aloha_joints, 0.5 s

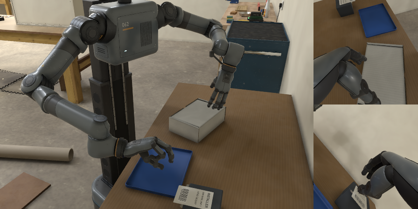R joints -4 56 -8 99 138 -29 -98, 568 -287 150, 62 37 -69, 44 57 69, 26, tips 17 25 124, 25 68 125, 6 68 125, -13 40 67. L joints 29 67 -40 122 85 -78 8, 419 185 172, -51 12 -85, -54 73 43, 96, tips 17 13 122, 29 -104 124, 6 -107 125, -18 -107 121. Torso joints 729. Base. Camera 1067 -804 741, -63 62 -47, 70 71 -2
[0.505, 1.169, -0.694, 2.137, 1.480, -1.365, 0.148, 1.00, 0.017, 0.013, 0.122, 0.029, -0.104, 0.124, 0.006, -0.107, 0.125, -0.018, -0.107, 0.121, -0.072, 0.979, -0.137, 1.728, 2.407, -0.514, -1.712, 0.27, 0.017, 0.025, 0.124, 0.025, 0.068, 0.125, 0.006, 0.068, 0.125, -0.013, 0.040, 0.067, 0.729, 0.000, 0.000, 0.000]

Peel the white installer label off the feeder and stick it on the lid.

[-0.023, 1.437, -0.323, 2.214, 1.850, -0.942, -0.684, 1.00, 0.017, 0.012, 0.121, 0.029, -0.106, 0.124, 0.006, -0.107, 0.125, -0.018, -0.106, 0.121, 0.002, 0.916, -0.114, 1.550, 2.423, -0.431, -1.561, 0.27, 0.016, 0.025, 0.124, 0.025, 0.068, 0.125, 0.006, 0.068, 0.125, -0.013, 0.040, 0.067, 0.729, 0.000, 0.000, 0.001]
